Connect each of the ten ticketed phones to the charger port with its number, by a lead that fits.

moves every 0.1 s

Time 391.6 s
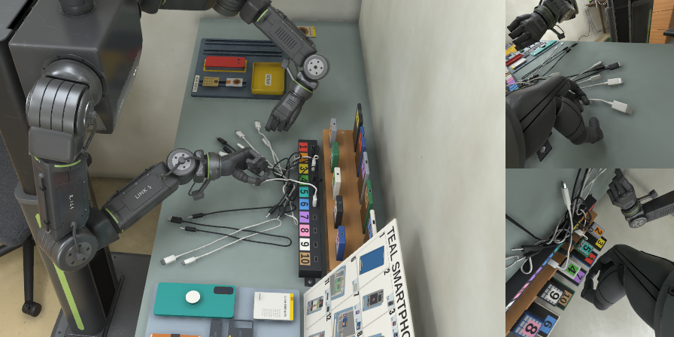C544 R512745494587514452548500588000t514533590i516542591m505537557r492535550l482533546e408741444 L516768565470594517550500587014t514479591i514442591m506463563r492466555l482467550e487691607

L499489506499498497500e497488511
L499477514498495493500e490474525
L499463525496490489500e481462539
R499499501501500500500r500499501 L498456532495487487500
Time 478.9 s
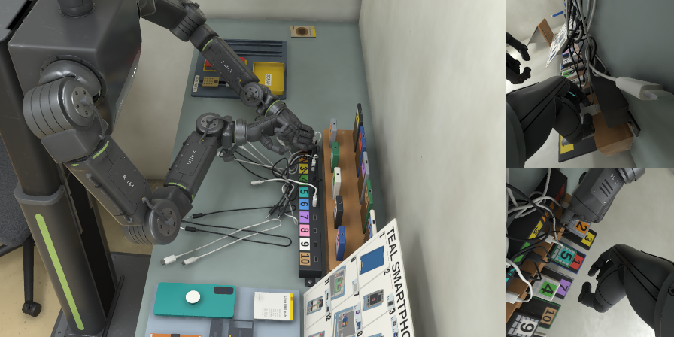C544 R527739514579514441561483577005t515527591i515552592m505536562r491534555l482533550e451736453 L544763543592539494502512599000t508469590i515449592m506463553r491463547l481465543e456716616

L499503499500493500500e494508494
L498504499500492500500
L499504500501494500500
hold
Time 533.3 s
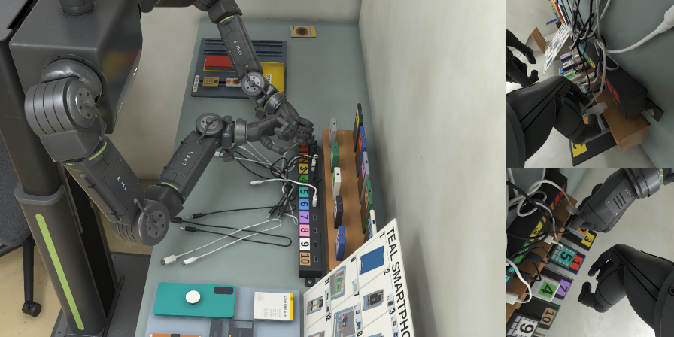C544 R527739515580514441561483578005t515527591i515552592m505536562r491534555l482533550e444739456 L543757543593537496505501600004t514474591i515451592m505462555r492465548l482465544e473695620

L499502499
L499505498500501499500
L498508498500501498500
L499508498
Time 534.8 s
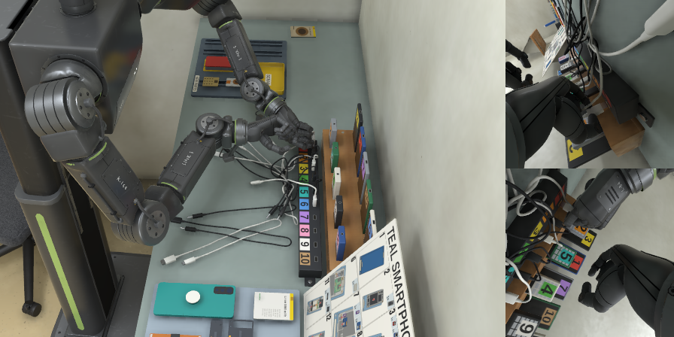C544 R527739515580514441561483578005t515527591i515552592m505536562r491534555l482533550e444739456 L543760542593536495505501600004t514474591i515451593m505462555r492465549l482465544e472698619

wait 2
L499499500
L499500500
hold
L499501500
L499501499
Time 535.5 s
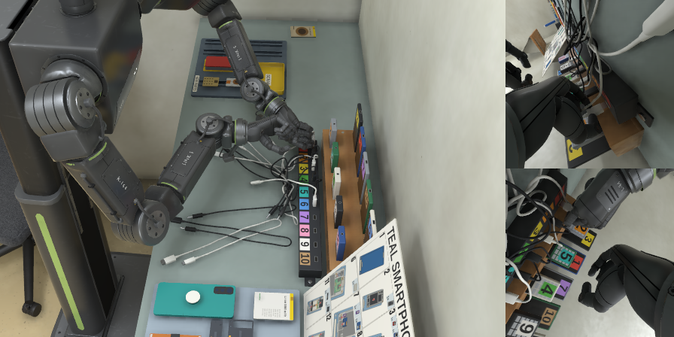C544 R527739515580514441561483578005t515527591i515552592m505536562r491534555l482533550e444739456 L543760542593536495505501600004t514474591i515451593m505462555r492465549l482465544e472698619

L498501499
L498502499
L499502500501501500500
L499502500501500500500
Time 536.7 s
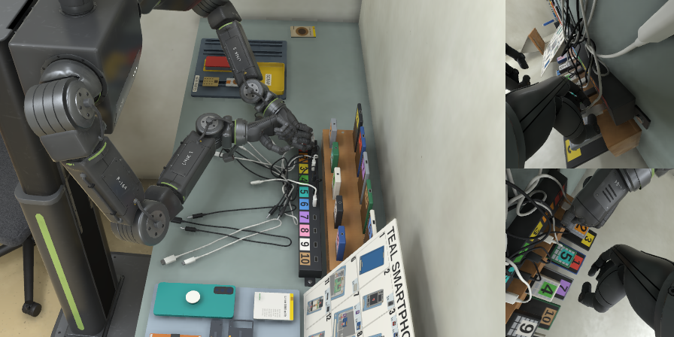C544 R527739515580514441561483578005t515527591i515552592m505536562r491534555l482533550e444739456 L543761542593536496504500600004t513473591i516451592m505462553r492464547l481465543e472699618

L500500500500499500500t505475484i505523482
L500501501500500500500t506471479i507526477
L500502501500501500500t506471478i507526476m500500499r500500499
L499503501500500500500
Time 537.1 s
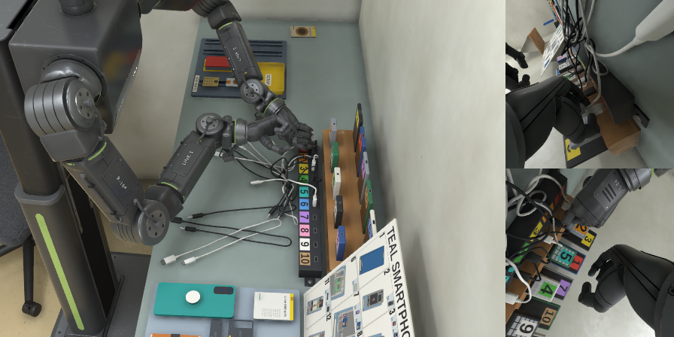C544 R527739515580514441561483578005t515527591i515552592m505536562r491534555l482533550e444739456 L543761543593536496504500600003t514472591i515450593m505462554r492464548l481465543e472699618

L499504500500495500500
L499505500500494500500t506472478
L499506501500497500500
L499507501501501500500i507528475
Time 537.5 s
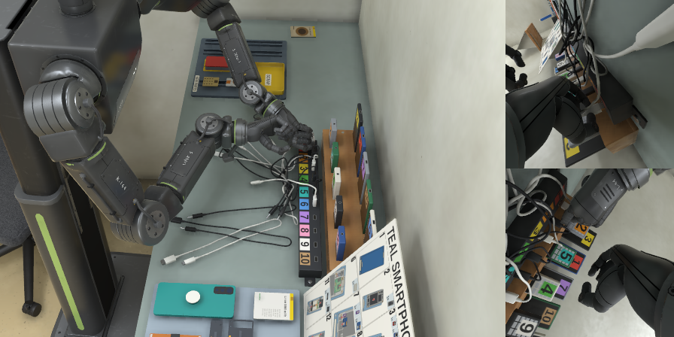C544 R527739515580514441561483578005t515527591i515552592m505536562r491534555l482533550e444739456 L543761543593535500500501600002t512471590i515449593m505462553r492464547l481465543e472700618

L499507502
L499507502
hold
hold
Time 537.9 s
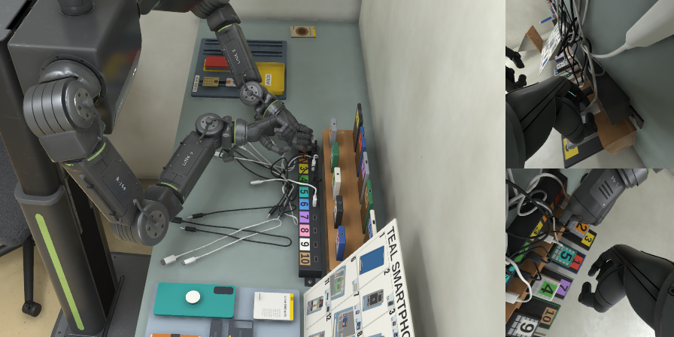C544 R527739514580514441561483578005t515527591i515552592m505536562r491534555l482533550e444739456 L543762543594535498502500600001t511470590i515449593m505462553r492464547l481465543e472700618

hold
hold
hold
L499502499
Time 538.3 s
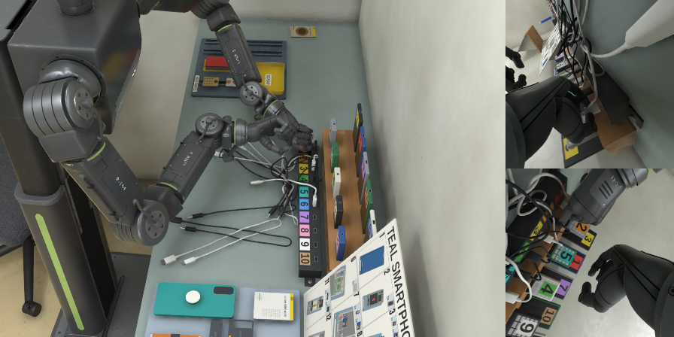C544 R527739514580514441561483578005t515527591i515552592m505536562r491534555l482533550e444739456 L543762543594535498502500600001t511469590i515448593m505462553r492464547l481465543e472700618

L499499498t508474479
L499498498t506480487i505524483m500500502r500501501l500500501
L499498499500500500500t504495496i502509494m500501506r500502503l501502502
L499499499t503507500i500496498m500500507r500502507l501502505
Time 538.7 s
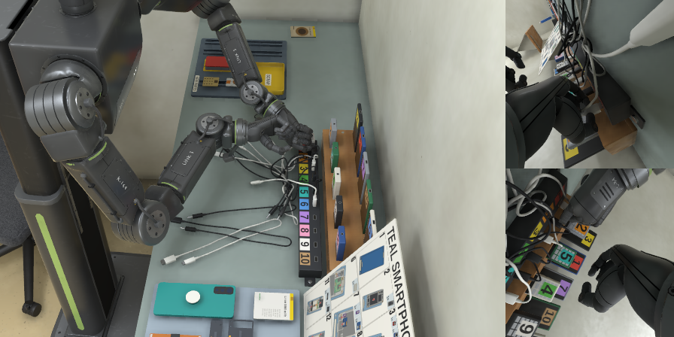C544 R527739515580514441561483578005t515527591i515552592m505536562r491534555l482533550e444739456 L543762543593536498502500600002t512470591i515449593m505463555r492465548l482466544e472700618

Lt502509501i499494499m500500505l501501506
Lt502509501i499493499m500500505l500500504
L499499499t501505500i499496500r500500502l500500502
Lt500501499l500500501
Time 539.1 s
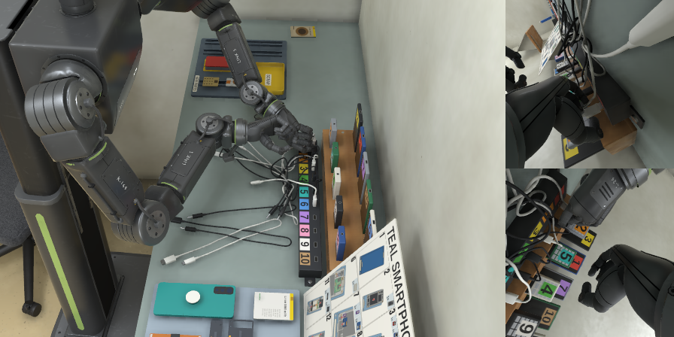C544 R527739515580514441561483578005t515527591i515552592m505536562r491534555l482533550e444739456 L543762543593536498502500600013t515479591i515443591m505463562r492466554l482467549e472700618

Lr500500501
L499495498t499499500i499499501
L500492497500501499500
L500489497500502498500
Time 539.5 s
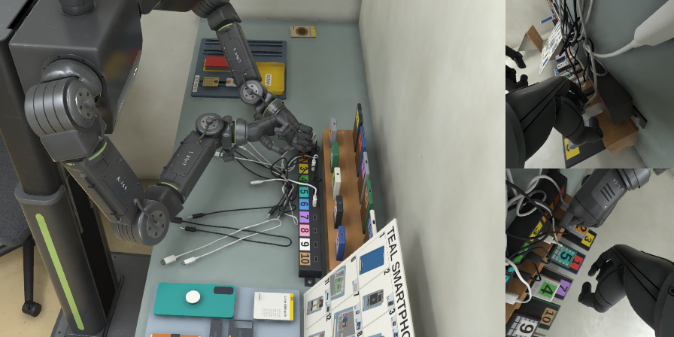C544 R527739515580514441561483578005t515527591i515552592m505536562r491534555l482533550e444739456 L543761543593536498502500600013t514478590i514443591m505463563r492466555l482467550e472699618

L500489497
L500492498500502499500
Li500501500
hold
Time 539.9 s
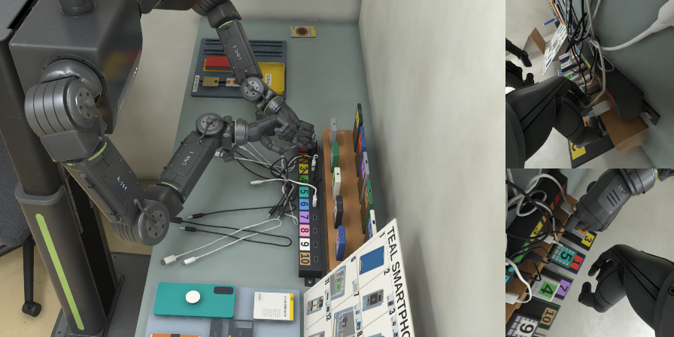C544 R527739515580514441561483578005t515527591i515552592m505536562r491534555l482533550e444739456 L543758542594534496504500600013t514478590i514442592m505463563r492466555l482467550e472698619

hold
L500499499
L501499499t500497500i500503500
L502499498t501495500i501505500
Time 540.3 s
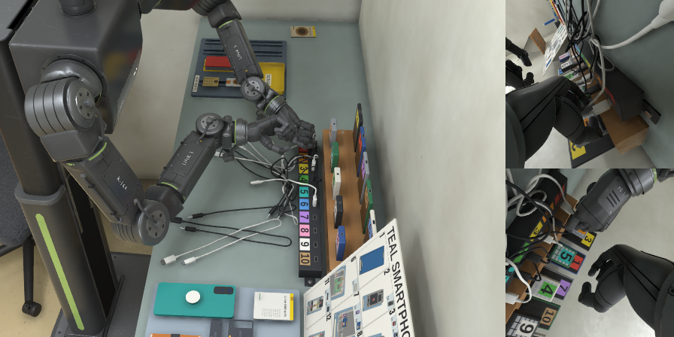C544 R527739515580514441561483578005t515527591i515552592m505536562r491534555l482533550e444739456 L544758542594534496504500600011t514477590i514444592m505463563r492466555l482467550e472698619

Li501505500
L500499499i501505500
Li500505500
Lt500499500i500505500
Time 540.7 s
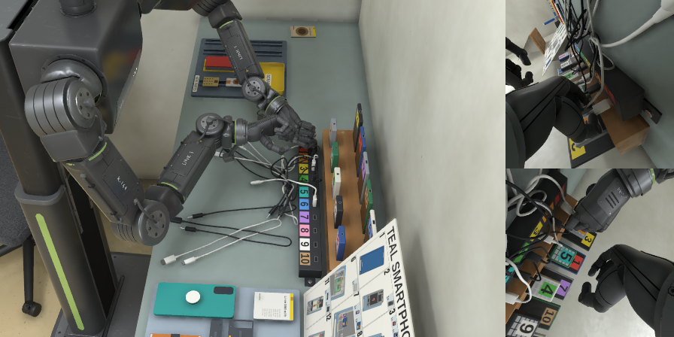C544 R527739515580514441561483578005t515527591i515552592m505536562r491534555l482533550e444739456 L544758542594534496504500600004t515473590i515451592m505463563r492466555l482467550e472698618

Lt500498500i501505500
Lt500497500i501506499
Lt500496500i501505499
Lt500501500i500503499
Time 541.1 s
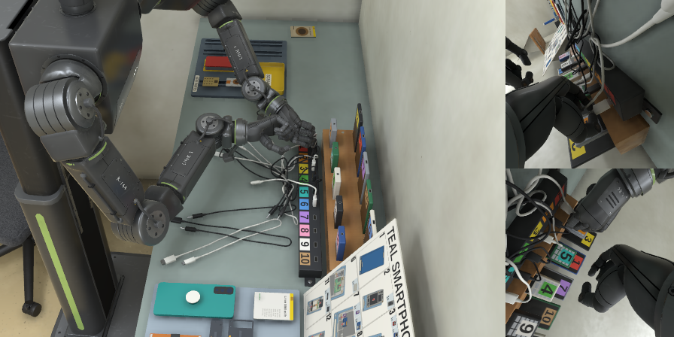C544 R527739515580514441561483578005t515527591i515552592m505536562r491534555l482533550e444739456 L544758542594534496504500600001t515472591i516455592m505463563r492466555l482467550e472698618

Lt501488494i502511493m500500498r500500499l500500499
Lt503478485i505520484m500500497r500500497l500500498
Lt504474481i506522480l501500498
L498501500t503477485i505520483m500500497l501499498
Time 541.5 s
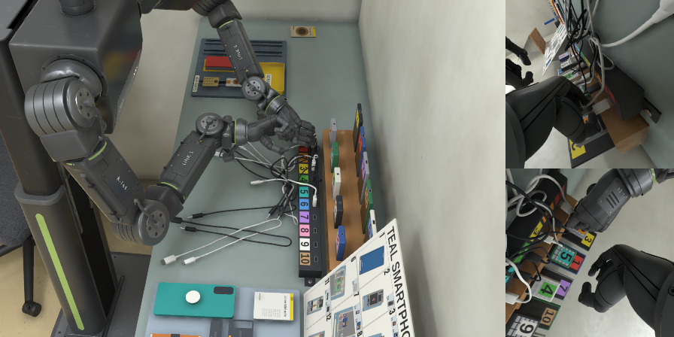C544 R527739515580514441561483578005t515527591i515552592m505536562r491534555l482533550e444739456 L544758542594534496504500600000t515472591i516455592m505463560r492466553l482467548e472698618

L497503500t503479487i505519485m500500497r500500498l501499498
L497504501t503476483i505521481r500500498
L497506502t504474481i506524478m500500497r500500498l500500498
L497507502t505472478i507525475r500500498l500500498
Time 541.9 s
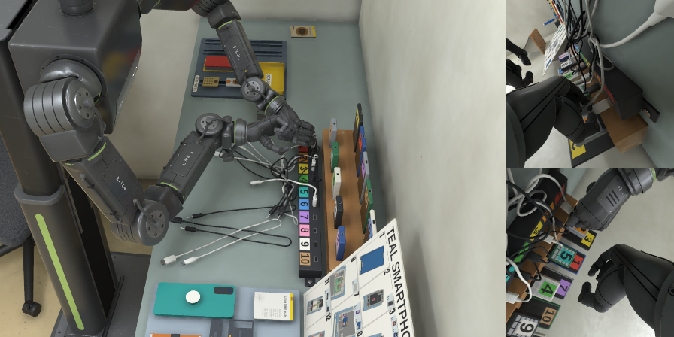C544 R527739515580514441561483578005t515527591i515552592m505536562r491534555l482533550e444739456 L544758542594534496504500600000t514471591i515455593m505463556r492466551l482466546e472699619

L497509502t505471476i507526473m500500497r500500498
L498510502i508527472r500500498l500500498e502502498
L498511502m500500498r500499498
L498510502501500501500
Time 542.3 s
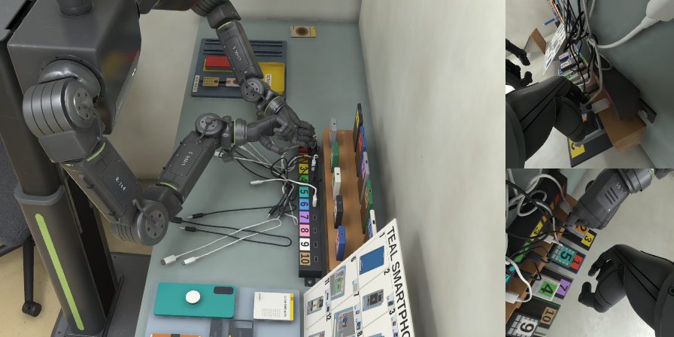C544 R527739514580514441561483578005t515527591i515552592m505536562r491534555l482533550e444739456 L544759543594533496504501600000t513468591i515452593m505463554r492466549l482466544e472699618

L498510502
hold
Lt506474476m500499499r499499499l500499499
hold
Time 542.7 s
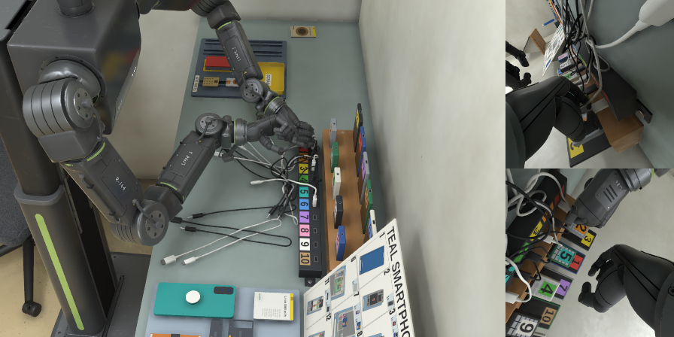C544 R527739515580514441561483578005t515527591i515552592m505536562r491534555l482533550e444739456 L544759543594533496504500600000t514468591i515452593m505463553r492465547l482466543e472699618

hold
L499504500
L499502500
L499499499
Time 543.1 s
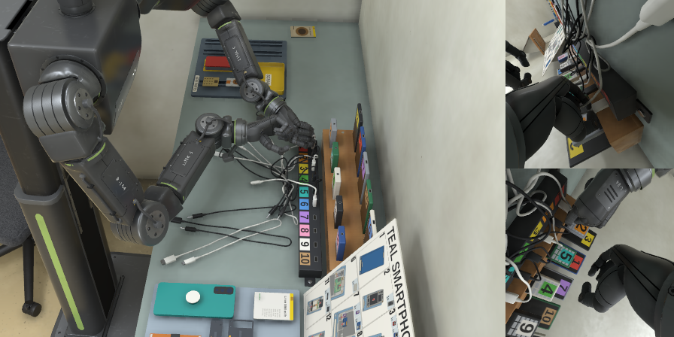C544 R527739515580514441561483578005t515527591i515552592m505536562r491534555l482533550e444739456 L544759543594534496505500600000t514468591i515452593m505462553r491465547l482465543e472699618

L499497498
hold
Lt506473477r500499500
Lt504480484i506523481m500501502r500500501l500500501
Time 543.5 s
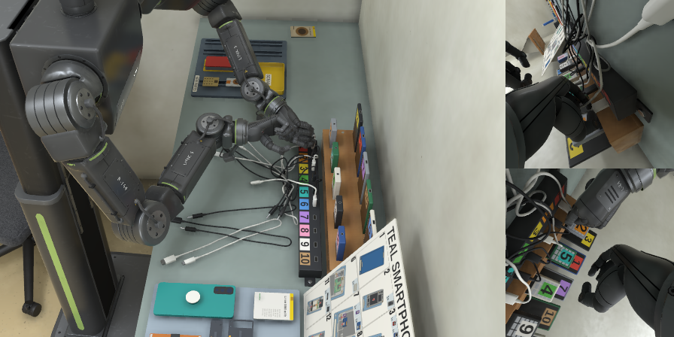C544 R527739515580514441561483578005t515527591i515552592m505536562r491534555l482533550e444739456 L544759543594534496504500600000t514468591i515452593m505462553r491464547l482465543e472698619

Lt501496495i502506494m500502506r500501503l501501505
L499497498t500508500i499492498m500501506r500502507l500501504
Lt500511501i499489499m500500505r500501504l501501506
Lt499513502i498487501m500499505
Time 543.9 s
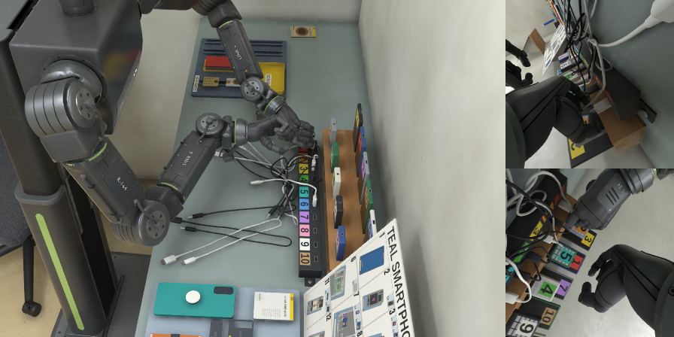C544 R527739515580514441561483578005t515527591i515552592m505536562r491534555l482533550e444739456 L544759543594534496504500600005t515473590i515448591m505464559r491466553l482467547e472698619

Lt499506500i499494501m500500504r500500502l501501502
Li500499500l500500501
L498499500t500499499i500501500
L493497500r500500502
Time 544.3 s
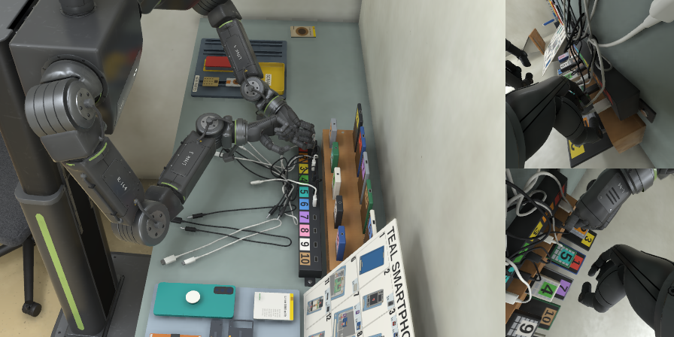C544 R527739515580514441561483578005t515527591i515552592m505536562r491534555l482533550e444739456 L543759543594534496504500600013t514479590i514442592m505464562r491466554l482467550e472698619

L487495500
L479492500r500500501
L474490500
L478492500
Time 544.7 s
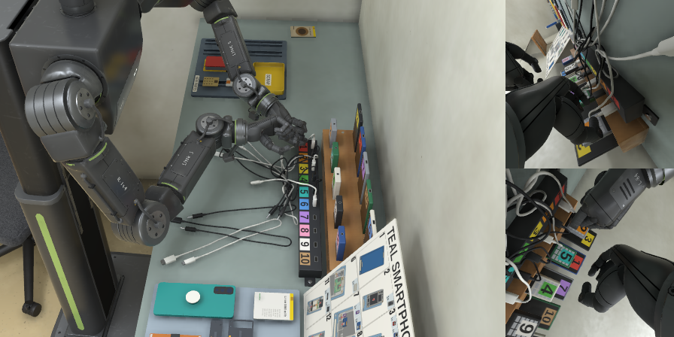C544 R527739515580514441561483578005t515527591i515552592m505536562r491534555l482533550e444739456 L537756543594534496504500600013t514478590i514443591m505464562r492466556l482467550e470697621

hold
hold
hold
hold
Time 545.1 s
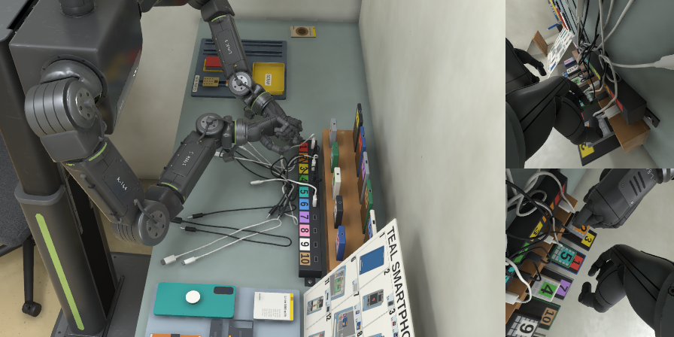C544 R527739515580514441561483578005t515527591i515552592m505536562r491534555l482533550e444739456 L535756543594534496504500600013t514478590i514443591m505464562r492466556l482467550e469696623

hold
R496499498501497503500 L496494500
R494500497502493507500 L493488501
R491500496502490513500 L490481503500499500500
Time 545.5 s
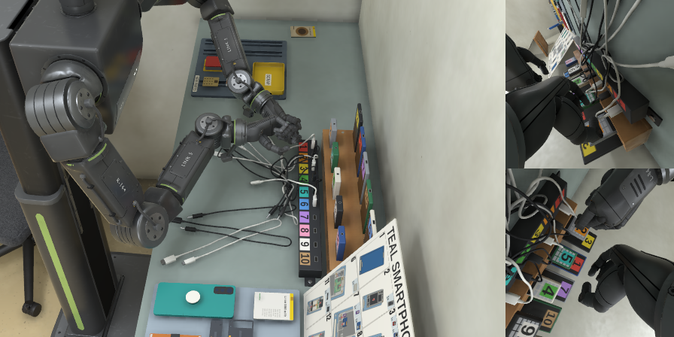C544 R527739515581516443559484579005t515527591i515552592m505536562r491534555l482533550e444739454 L535754543594534496504500600013t514478590i514443591m505464562r492466556l482467550e468695623

R490500496503487516500t500499500i500501500 L488476506500498500500
R489499496503486518500 L487472511500495501500
R488499497504485518500 L486470517500492501500
R487500497504486519500t500499500 L487473522500488502500
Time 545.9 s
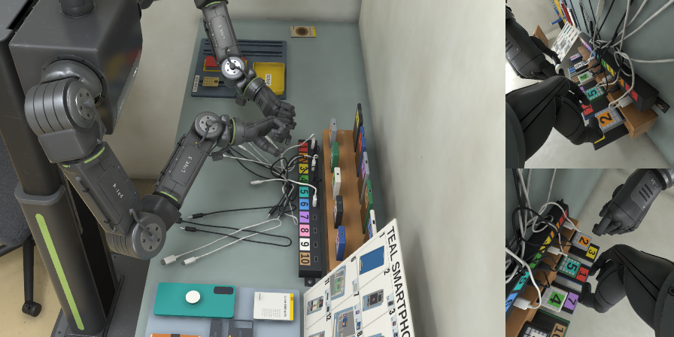C544 R523740514583536458547493588006t515526591i515553592m505536562r491534555l482533550e443738447 L530745548593535502498500600013t514478590i514443591m505464562r492466556l482467550e464690628

R487500498504487519500t500499500i499501500 L489476525499485502500
R487501499505487520500e514489479 L491480526499484503500
R488501500505488520500t500499500e516488481 L492482526500484503500
R488502500505488521500e516488483 L493482526500484503500
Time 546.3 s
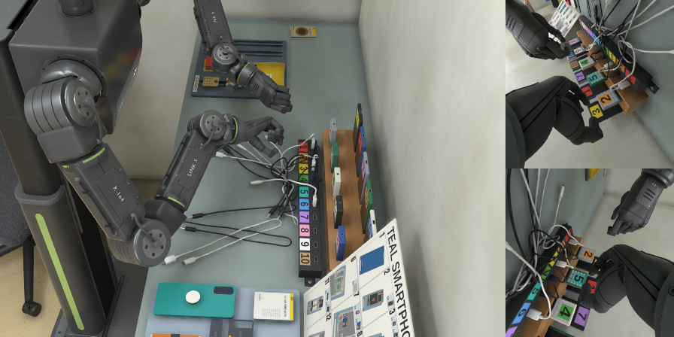C544 R519741514578556472535498594008t514525590i515554592m505536562r491534555l482533550e447735440 L527739557591539517481500598013t514478590i514443591m505464562r492466556l482467550e459685632

R487502501505489522500t500499500i500501500 L493482526500484503500
R486502502506490522500 L493483525500484503500
R486503504506491522500t500499500 L494485523500486502500
R486504505507492522500 L495490515500490501500
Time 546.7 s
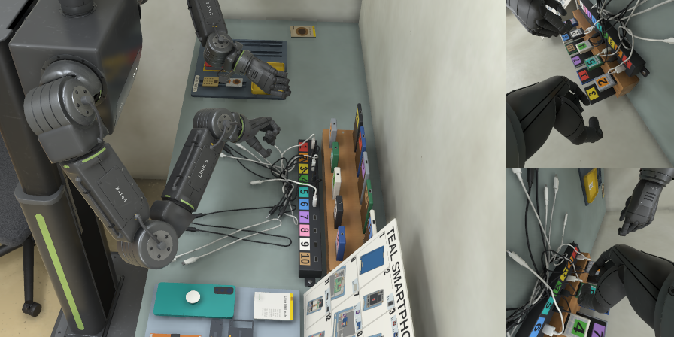C544 R515743516564575484525499597009t514524590i515555592m505536562r491534555l482533550e451732436 L525734566585542532465500594013t514478590i514443591m505464562r492466556l482467550e455681635

R486505506507493523500 L497494507
R486505507507495523500
R486506509507496523500
R485507511506497523500e513494504 L499499499500500500500
